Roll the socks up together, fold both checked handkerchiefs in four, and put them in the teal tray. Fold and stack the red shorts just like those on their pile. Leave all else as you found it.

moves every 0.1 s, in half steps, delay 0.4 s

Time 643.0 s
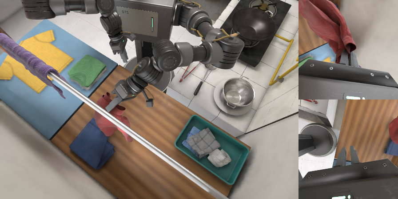C568 R468700387519594472488474404014e398616391 L460660305429556458464419453004e568633350

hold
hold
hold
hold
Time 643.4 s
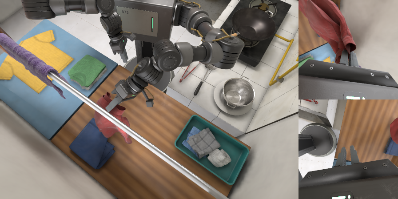C568 R468700387519594472488474404014e398616391 L460660305429556458464419453004e568633350

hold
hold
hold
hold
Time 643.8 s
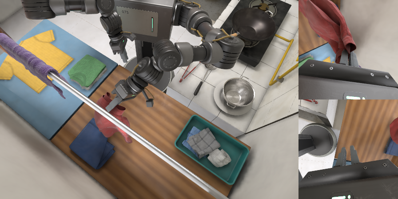C568 R468700387519594472488474404014e398616391 L460660305429556458464419453004e568633350

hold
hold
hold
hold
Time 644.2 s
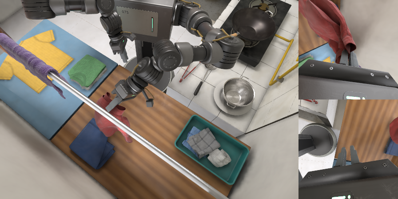C568 R468700387519594472488474404014e398616391 L460660305429556458464419453004e568633350

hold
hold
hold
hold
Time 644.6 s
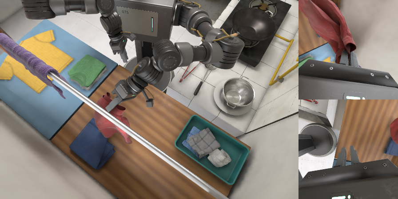C568 R468700387519594472488474404014e398616391 L460660305429556458464419453004e568633350

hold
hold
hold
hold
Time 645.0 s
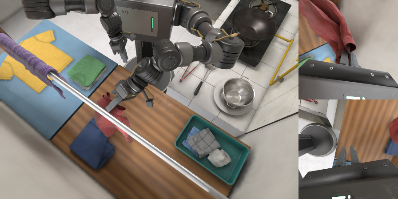C568 R468700387519594472488474404014e398616391 L460660305429556458464419453004e568633350

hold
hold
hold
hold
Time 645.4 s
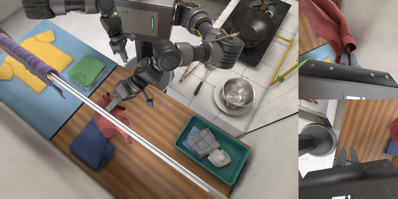C568 R468700387519594472488474404014e398616391 L460660305429556458464419453004e568633350

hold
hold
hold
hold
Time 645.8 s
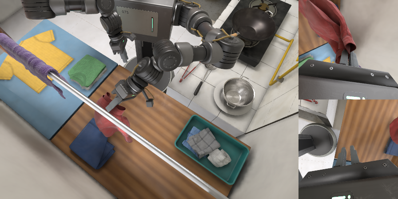C568 R468700387519594472488474404014e398616391 L460660305429556458464419453004e568633350

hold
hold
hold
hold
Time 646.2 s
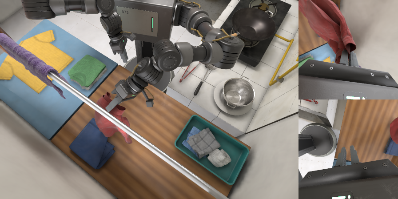C568 R468700387519594472488474404014e398616391 L460660305429556458464419453004e568633350

L498498499
L494498498500502500500
L487494496500504500500
L479492494500508500500
L469490493500512500500
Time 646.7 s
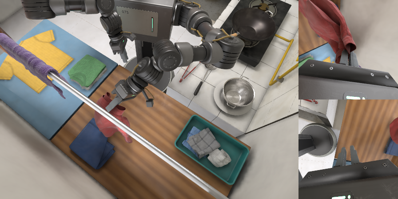C568 R468700387519594472488474404014e398616391 L460660304429556458464419453004e568633350

L463488490499516502500
L460488487499516502500
L460490487499516502500
L462494487500514500500
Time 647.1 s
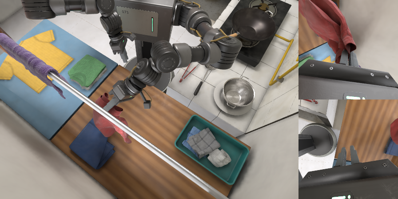C568 R468700387519594472488474404014e398616391 L456659303427556461462419455004e564633350

L465502486500512500500
L467508484500510500500
L469512483500508500500
L469514483498508499500
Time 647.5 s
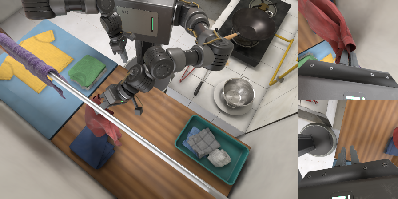C568 R468700386519594472488474404014e398616391 L449657301423556470458419459004e557634348

L469516483498506499500
L472518482499504502500
L472522480
L476524476
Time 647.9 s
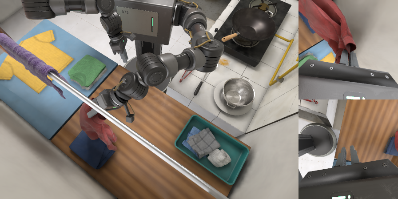C568 R468700386519594472488474404014e398616391 L443659298421556474455419462004e551635348

L474526476
L474526474498496499500
L472528473498494499500
L473528471498492499500
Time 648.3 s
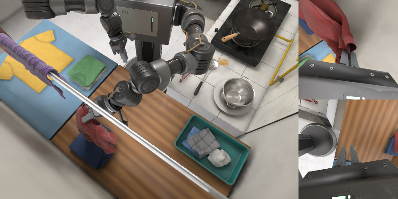C568 R468700387519594472488474404014e398616391 L437664293420555476455419463004e542638347

L473526471499492502500
L473526471499492502500
L473528471499492502500
L475530472498490501500
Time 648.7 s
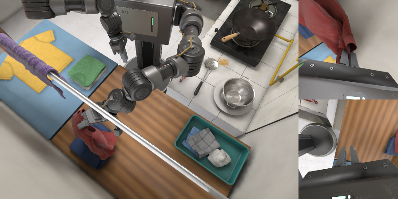C568 R468700387519594472488474404014e398616391 L432669289421555474455419462004e536641347

L476532474498490501500
L476534476498488501500
L478534475498488501500
L477534477497488503500
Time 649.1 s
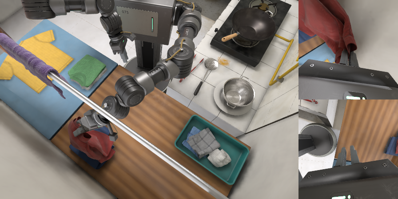C568 R468700387519594472488474404014e398616391 L426675282422554469459418460004e526646347

L477532477497488503500
L481530480498490501500
L483524485498492501500
L490514491
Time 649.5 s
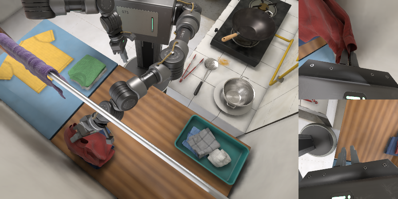C568 R468700387519594472488474404014e398616391 L421682278424553462463417459004e520651348

L495508496499496502500
L499502498
hold
L500498500
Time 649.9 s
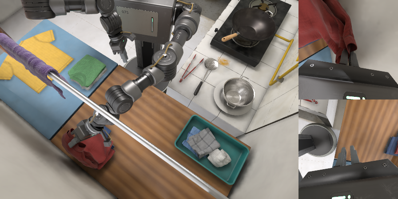C568 R468700387519594472488474404014e398616391 L418687275426552457466416458004e514655349

hold
hold
L502500501
L502504501
L499514504
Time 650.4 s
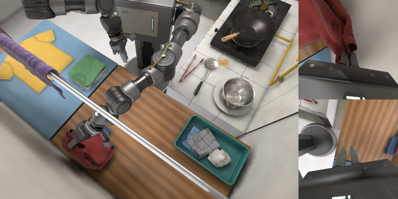C568 R468700387519594472488474404014e398616391 L418687274426551457467416457004e514655349

L498524506501498498500
L500534508501496498500
L504540509
L504542514500496500500e527518487
L508542517e530512488
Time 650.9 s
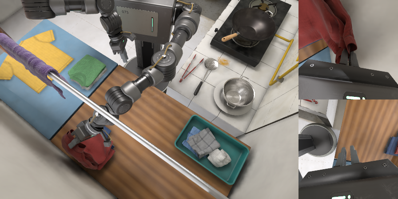C568 R468700387519594472488474404014e398616391 L418689275426551457467416457004e515657349

L510540524e535518485
L513542529e537518486
L513538529502498501500e537520488
L515540527
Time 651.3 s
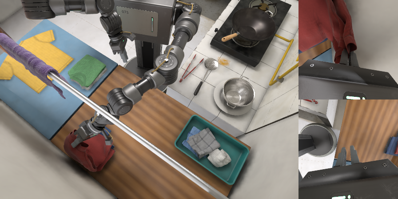C568 R468700386519594472488474404014e398616390 L418696276428552454467416457004e519660347

L513538529
L515540529
L513538529
L513536527
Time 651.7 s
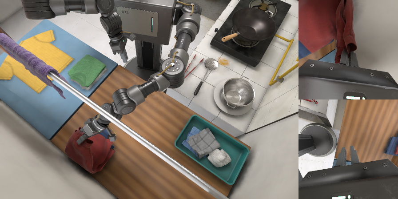C568 R468700387519594472488474404014e398616391 L421704282428552454468416456004e526664344

L513534527
L513534527
L513536527
L514534525
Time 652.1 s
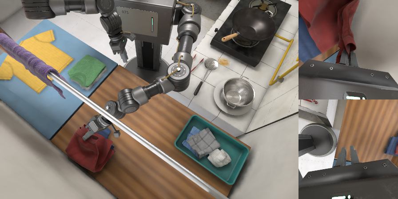C568 R468700387519594472488474404014e398616391 L423712287428552454468416456004e532668342

L512532524
L512532524e518514497
L510528522e515510498
L509526519498500501500
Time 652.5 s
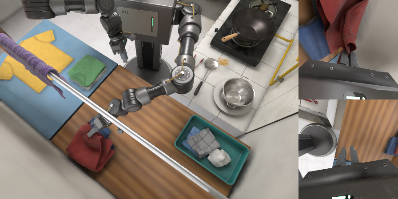C568 R468700387519594472488474404014e398616391 L426719292428552454468416456004e536672341

L508524517
L508526515
L506520514
L505516512
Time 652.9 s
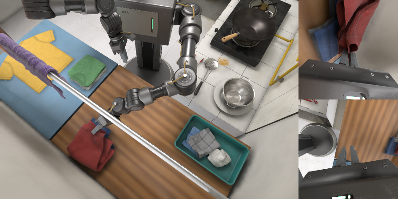C568 R468700387519594472488474404014e398616391 L428725297428552454468416456004e539675341

L504512509
hold
hold
hold
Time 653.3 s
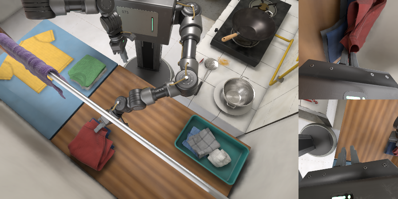C568 R468700386519594472488474404014e398616390 L430729299428551453468416457004e541678341

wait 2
L503500503499500502500
L505502505
L508504509499498502500
L506502508
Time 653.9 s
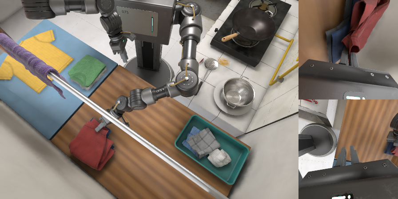C568 R468700387519594472488474404014e398616391 L430730300428551453468416457004e541679341

hold
hold
L500500500
hold
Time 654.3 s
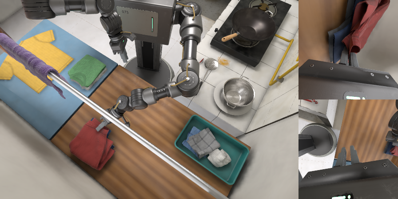C568 R468700387519594472488474404014e398616391 L431731301428550452470415457004e543680341

hold
L500498500500500500529
L501496498
L499492498
L497488495
L497486495
L499488498499502498500
L507492506
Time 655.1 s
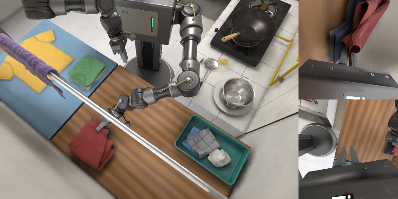C568 R468700387519594472488474404014e398616391 L431730301428550452470415457021e543680341

L513496512500500500500
L520498516
L523498521
L525498522e528488497
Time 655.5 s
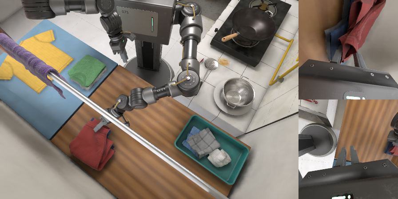C568 R468700387519594472488474404014e398616390 L431728301428550452468415458033e543678341

L525496522e528486497
L527494522e527488499
L533492524502502499500e538492498
L544486527505502497500
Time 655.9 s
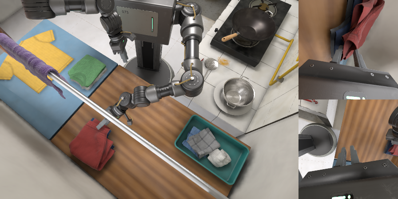C568 R468700387519594472488474404014e398616391 L435728305428550452469415457033e548677341

L556480528505502495500
L565474533508504494500
L570470532509504492500
L573466527510504493500
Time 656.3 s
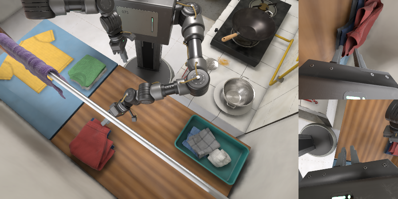C568 R468700387519594472488474404014e398616391 L441727308428551453469416457033e552676340

L577462522510504493500e567450515
L580460512509504492500e571448520
L582458503508504494500e572450525
L584454499508504494500e577460528
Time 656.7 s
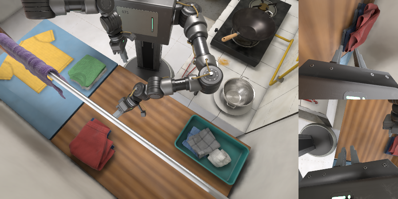C568 R468700387519594472488474404014e398616391 L455720315429557458464420453033e567668342

L584454497508504494500e576464532
L584452497506504493500e573466535
L584454499505504495500e570468539
L577454499505504495500
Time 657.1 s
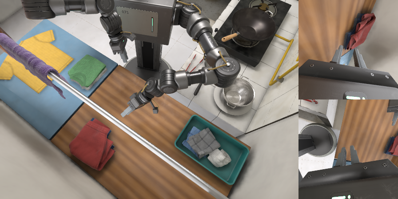C568 R468700387519594472488474404014e398616391 L471712316431562463459424449033e581659346

L567462498505504495500
L546474499505502497500
L525486499
hold
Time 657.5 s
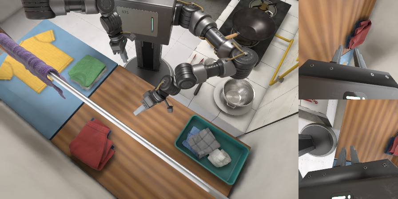C568 R468700387519594472488474404014e398616391 L487703316432565467455427448033e595653353

L502498499
hold
hold
hold
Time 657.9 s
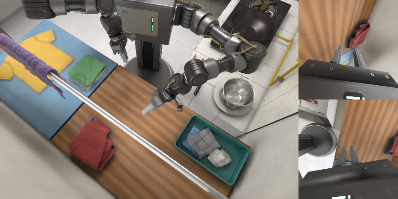C568 R468700387519594472488474404014e398616390 L494700316432567469454429447033e600652357

R500500500500500500540 L499498502501500498540
R499500502500500500540 L501496502501500498540
R499500502500500500540 L507488504500500500540
R500500500500500500540 L511480505500500500540
R502500501500500500540 L519466507500500500540
R500500500500500500540 L523458508500500500540
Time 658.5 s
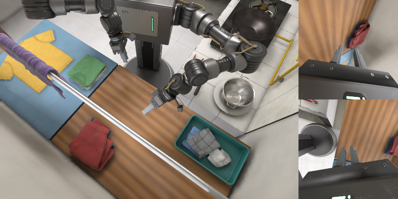C568 R468700387519594472488474404025e398616390 L494699316433567469454429447033e600651357

R499498502500500500535 L526452510500500500528
L526454511
R500500500 L523460508
L517470507
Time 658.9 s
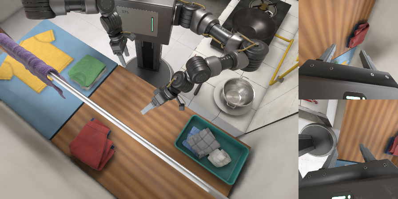C568 R468700387519594472488474404083e398616390 L497695317433567469454429446089e603648359

L510482503
L504490501
hold
hold
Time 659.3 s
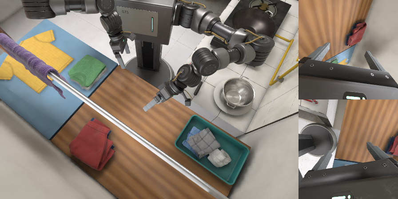C568 R468700387519594472488474404110e398616390 L502686319433567469454429447110e606645363

hold
hold
hold
hold
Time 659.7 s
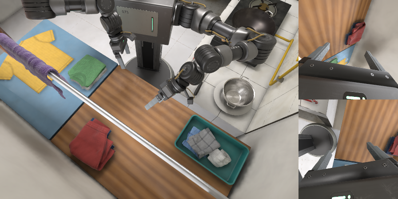C568 R468700387519594472488474404110e398616390 L503685319433567469454429446110e606645363

hold
hold
hold
hold
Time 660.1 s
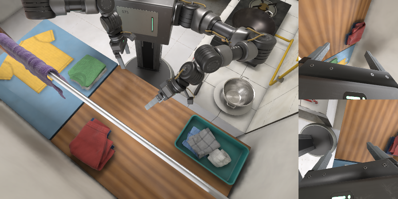C568 R468700387519594472488474404110e398616390 L503685319433567469454429446110e606645363

hold
hold
hold
hold
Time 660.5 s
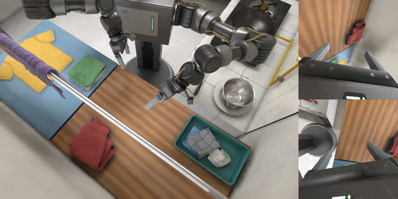C568 R468700387519594472488474404110e398616390 L502685319433567469454429446110e606645363

done
